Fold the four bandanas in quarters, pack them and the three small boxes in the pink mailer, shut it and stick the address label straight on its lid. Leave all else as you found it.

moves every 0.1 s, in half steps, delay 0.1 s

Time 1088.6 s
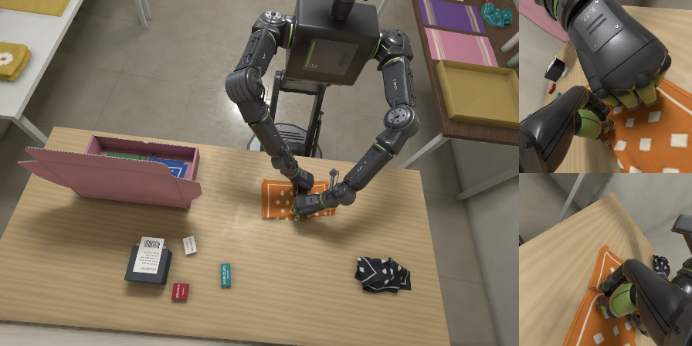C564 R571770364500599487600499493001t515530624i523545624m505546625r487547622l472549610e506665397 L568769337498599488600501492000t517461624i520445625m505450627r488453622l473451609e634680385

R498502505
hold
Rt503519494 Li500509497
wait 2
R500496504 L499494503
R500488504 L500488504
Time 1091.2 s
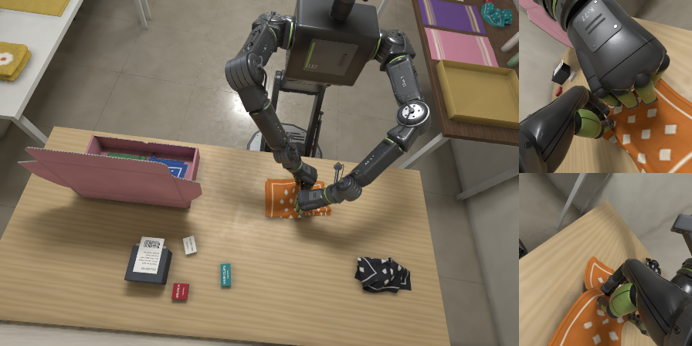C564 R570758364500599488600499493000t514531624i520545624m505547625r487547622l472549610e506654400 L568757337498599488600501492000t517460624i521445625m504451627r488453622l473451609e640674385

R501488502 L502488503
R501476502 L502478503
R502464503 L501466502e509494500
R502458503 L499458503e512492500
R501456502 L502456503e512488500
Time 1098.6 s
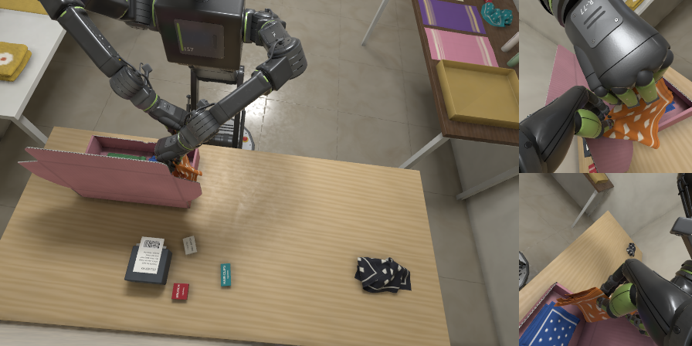C564 R451702379499599488600500495000t514531624i520545624m505547625r487547622l472549610e376622431 L450702352499599488600500495000t517460624i521445625m504451627r488453622l473451609e526642404

B499452500
B499457500
B500462501
B500467501
B500472500
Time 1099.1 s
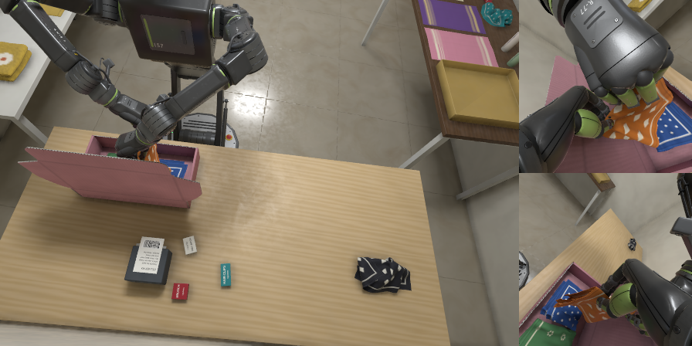C564 R427702381500599488600500495000t514531624i520545624m505547625r487547622l472549610e353622432 L426702353499599488600500495000t517460624i521445625m504451627r488453622l473451609e503642405

B500478500
B500484500
B500490500
B500495500
hold
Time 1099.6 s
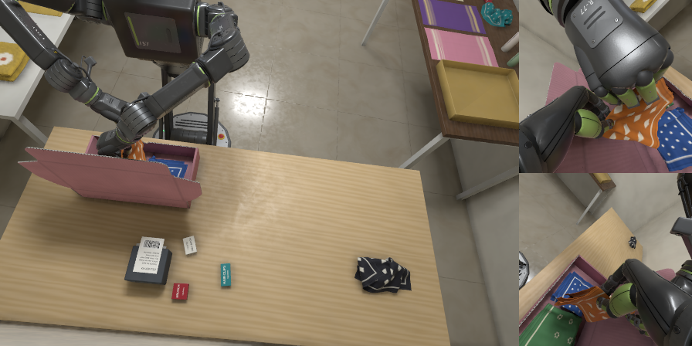C564 R418702381500599488600500495000t514531624i520545624m505547625r487547622l472549610e345622432 L416702354499599488600500495000t517460624i521445625m504451627r488453622l473451609e495642406

B500499500
B500498500
B500497500
B500496500
B500494500
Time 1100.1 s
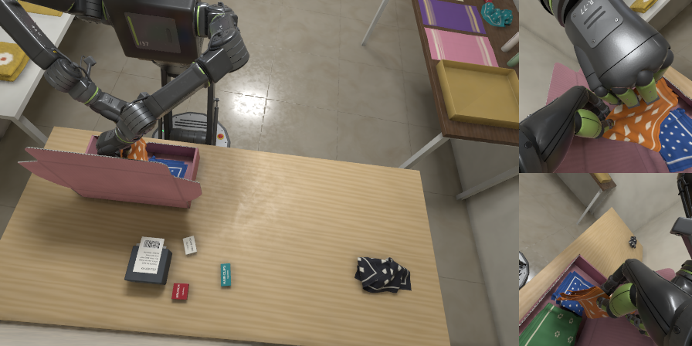C564 R417702381499599488600500495000t514531624i520545624m505547625r487547622l472549610e344622433 L416702354499599488600501495000t517460624i521445625m504451627r488453622l473451609e494642406

B500493501
B500493501
B500493500
B500492500
B500491500
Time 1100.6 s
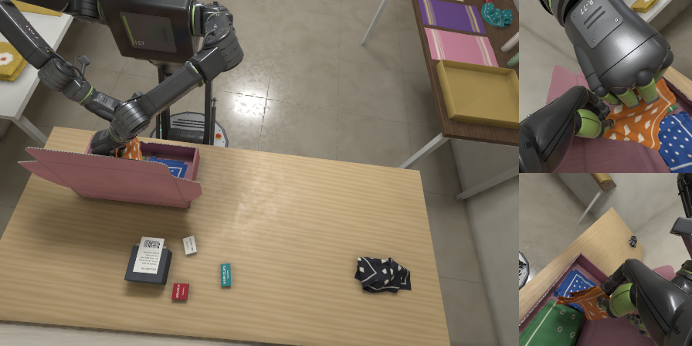C564 R413702381499599488600500496000t514531624i520545624m505547625r487547622l472549610e340622433 L412702354499599488600500495000t517460624i521445625m504451627r488453622l473451609e490642406

B500491500
B500490500
B499490500
B499490500
B500489500
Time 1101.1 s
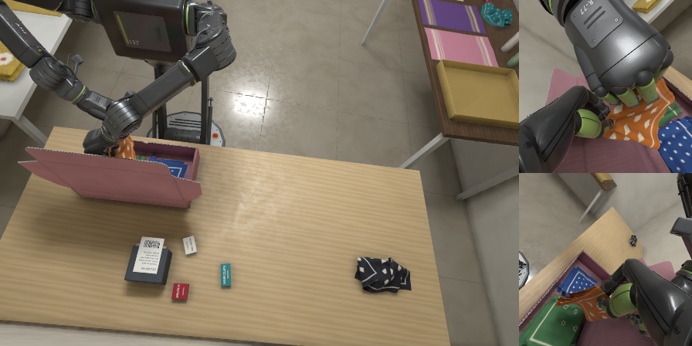C564 R408702382499599488600500496000t514531624i520545624m505547625r487547622l472549610e335622433 L407702354499599488600500495000t517460624i521445625m504451627r488453622l473451609e484642407

B500489500
B500490500
B500490500
B500490500
B500490500
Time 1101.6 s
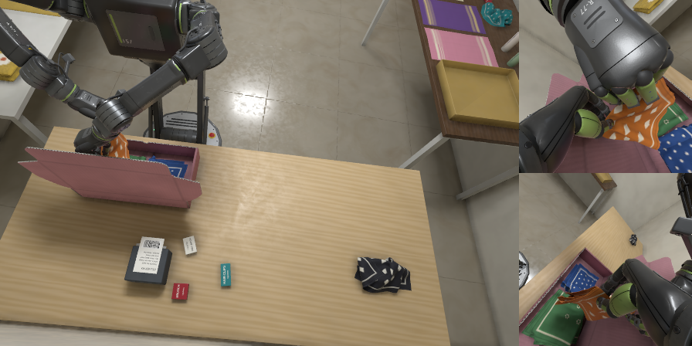C564 R402702382499599488600500496000t514531624i520545624m505547625r487547622l472549610e329622434 L401702355499599488600500495000t517460624i521445625m504451627r488453622l473451609e479642407

B500491501
B500491501
B500492500
B500493500
B500494500
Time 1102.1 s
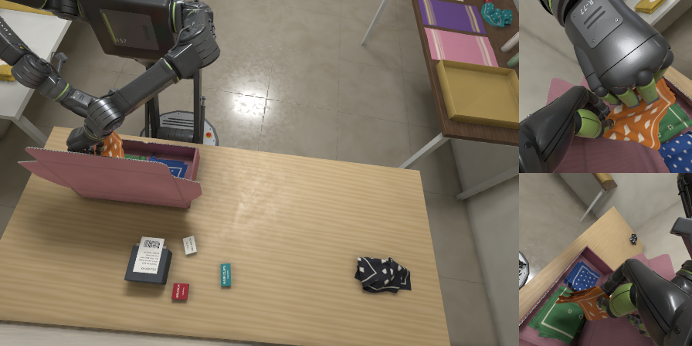C564 R397702383499599488600500496000t514531624i520545624m505547625r487547622l472549610e324622434 L396702355499599488600500495000t517460624i521445625m504451627r488453622l473451609e474642407

B500494500
B500495500
B500496500
hold
B500499500
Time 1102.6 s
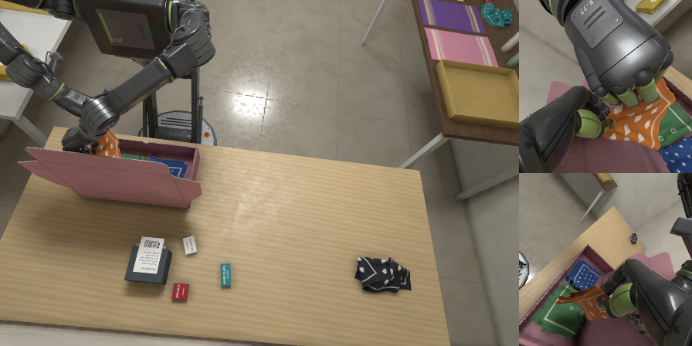C564 R395702383499599488600500496000t514531624i520545624m505547625r487547622l472549610e322622434 L394702355499599488600500495000t517460624i521445625m504451627r488453622l473451609e472642408

hold
hold
B500499500
hold
B500499500
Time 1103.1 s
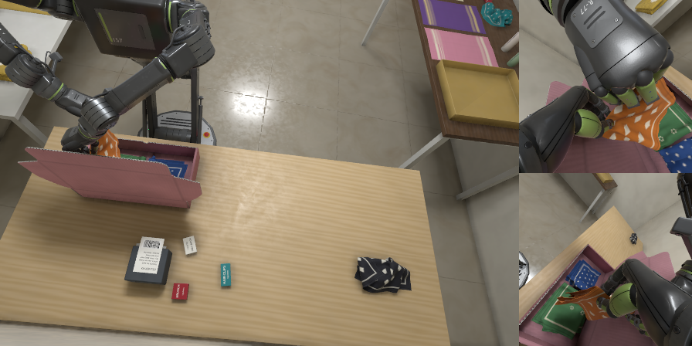C564 R395702383499599488600500496000t514531624i520545624m505547625r487547622l472549610e322622434 L394702355499599488600501495000t517460624i521445625m504451627r488453622l473451609e471642408

B500498500
hold
B500498500
B500497500
B500497500
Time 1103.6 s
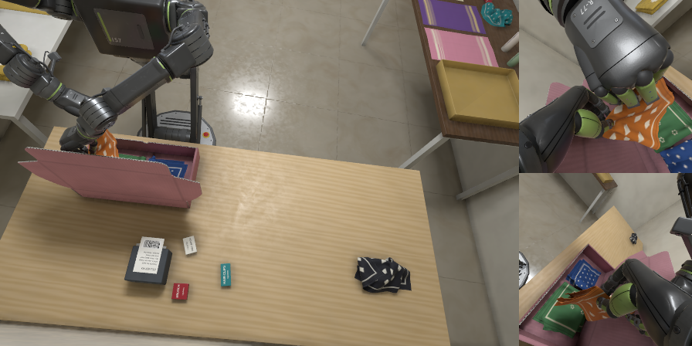C564 R394702383499599488600500496000t514531624i520545624m505547625r487547622l472549610e320622434 L393702355499599488600501495000t517460624i521445625m504451627r488453622l473451609e470642408

B500497500
B500496500
B500496500
B500496500
B500496500
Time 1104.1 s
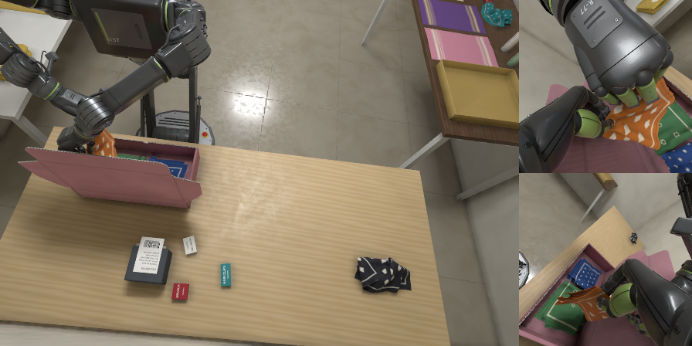C564 R392702383499599488600500496000t514531624i520545624m505547625r487547622l472549610e318622434 L391702356499599488600500495000t517460624i521445625m504451627r488453622l473451609e468642408

B500495500
B500495500
B500495500
B500495500
B500495500
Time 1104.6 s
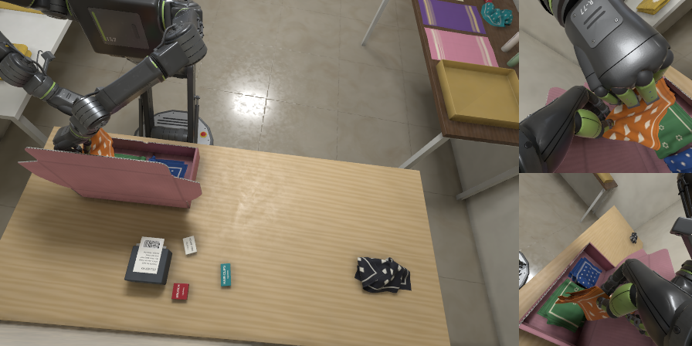C564 R389702383499599488600500496000t514531624i520545624m505547625r487547622l472549610e316622434 L388702356499599488600500495000t517460624i521445625m504451627r488453622l473451609e466642408

B500495500
B500495500
B500495500
B500495500
B500494500
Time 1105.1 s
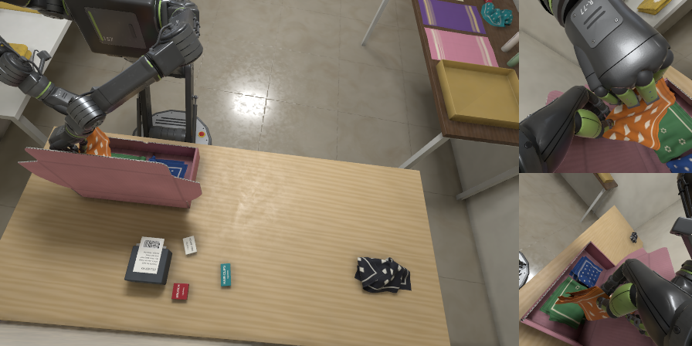C564 R386702383499599488600500496000t514531624i520545624m505547625r487547622l472549610e313622434 L385702356499599488600500495000t517460624i521445625m504451627r488453622l473451609e463642408

B500494500
B500495500
B500495500
B500495501
B500495501
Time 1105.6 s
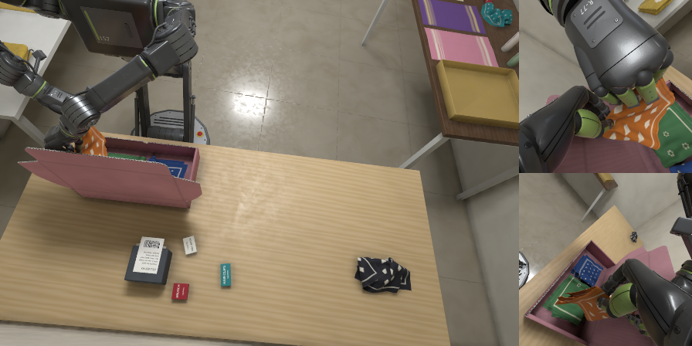C564 R383702383499599488600500496000t514531624i520545624m505547625r487547622l472549610e310622434 L382702356499599488600500496000t517460624i521445625m504451627r488453622l473451609e460642408

B500495500
B500495500
B500495500
B500496500
B500496500
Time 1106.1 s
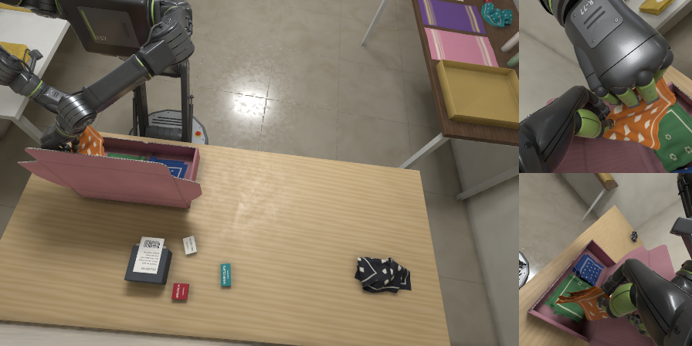C564 R381702383499599488600500496000t514531624i520545624m505547625r487547622l472549610e308622434 L380702356499599488600500496000t517460624i521445625m504451627r488453622l473451609e457642409

B500496500
B500496500
B500497500
B500497500
B500497500
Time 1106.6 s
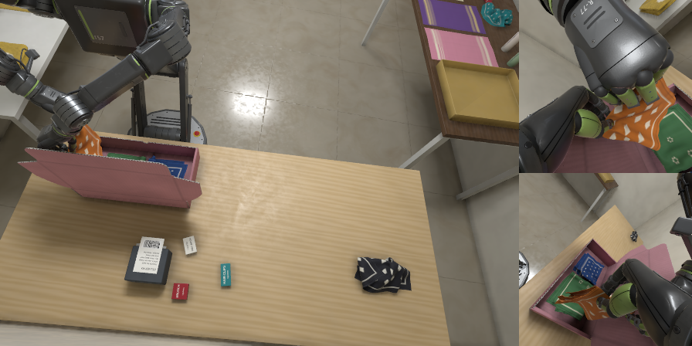C564 R379702384499599488600500496000t514531624i520545624m505547625r487547622l472549610e306622435 L378702356499599488600500496000t517460624i521445625m504451627r488453622l473451609e456642409

hold
B500498500
hold
hold
B500499500
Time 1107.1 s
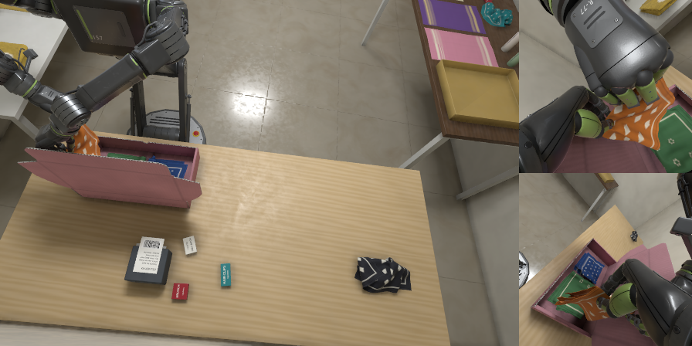C564 R378702384499599488600500496000t514531624i520545624m505547625r487547622l472549610e305622435 L377702356499599488600500496000t517460624i521445625m504451627r488453622l473451609e455642409

hold
B500499500
B500491500
B499478500
B499469501
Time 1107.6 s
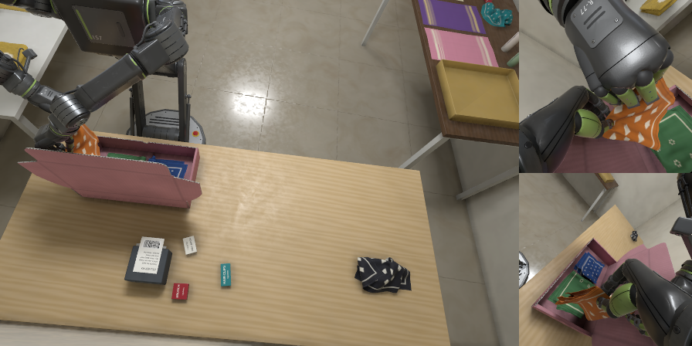C564 R376702384499599488600501496000t514531624i520545624m505547625r487547622l472549610e300622435 L375702356498599488600501496000t517460624i521445625m504451627r488453622l473451609e450642409

B500469500
B500477500
hold
hold
hold
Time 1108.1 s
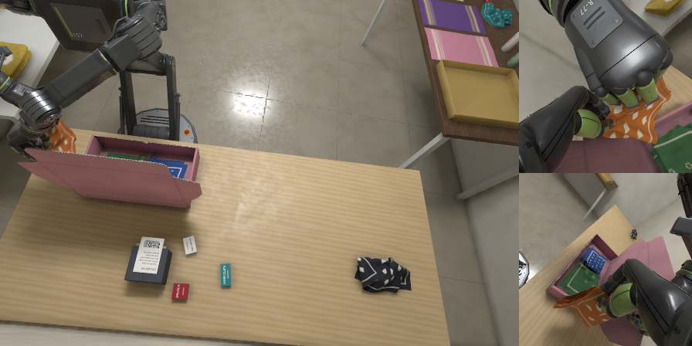C564 R361703385500599488600499496000t514531624i520545624m505547625r487547622l472549610e291622435 L360702357500599488600500496000t517460624i521445625m504451627r488453622l473451609e441642410

hold
L489498504499500498500
hold
hold
hold
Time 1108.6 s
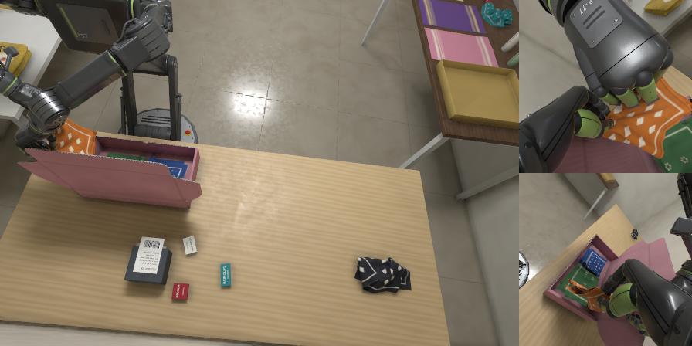C564 R364702385500599488600500496000t514531624i520545624m505547625r487547622l472549610e291622436 L363702357500599488600500496000t517460624i521445625m504451627r488453622l473451609e440642410

hold
hold
hold
hold
hold
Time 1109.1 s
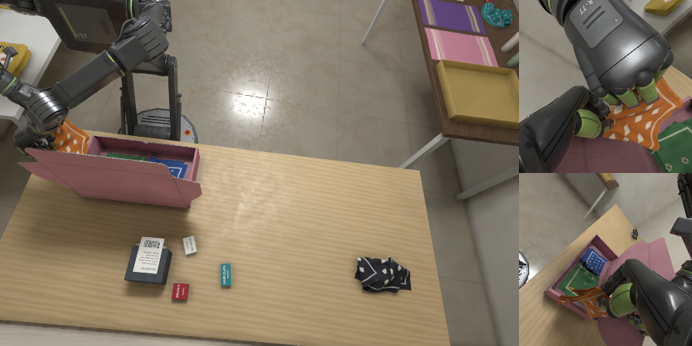C564 R364702385499599488600500496000t514531624i520545624m505547625r487547622l472549610e291622436 L363702357499599488600500496000t517460624i521445625m504451627r488453622l473451609e441642410

hold
hold
hold
hold
hold
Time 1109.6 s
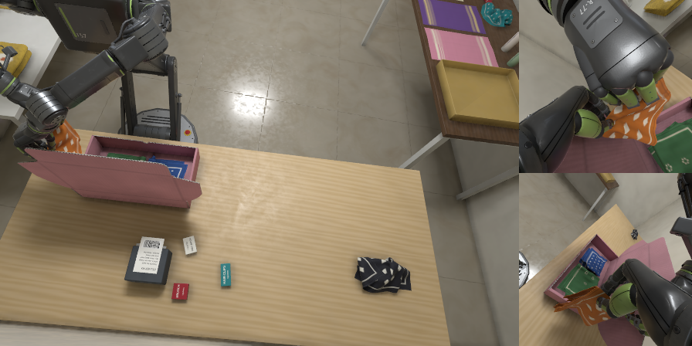C564 R364702385499599488600500496000t514531624i520545624m505547625r487547622l472549610e291622436 L363702357499599488600500496000t517460624i521445625m504451627r488453622l473451609e441642410

hold
hold
hold
R489502504e485510497 L490504506
R475508509e468518500 L475510509
